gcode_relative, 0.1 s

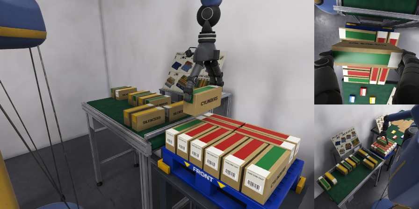R 311 -778 221, 0 1 -100, 91 -41 0, 152, tips 0 -95 174, 15 98 173, -15 98 173. Base. Camera -344 -879 372, 87 39 -30, 41 -91 -2

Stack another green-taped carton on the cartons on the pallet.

G91 G1 X-5.4 Y-28.3 Z2.3 A0.0 B0.2 C-0.2 S152.3
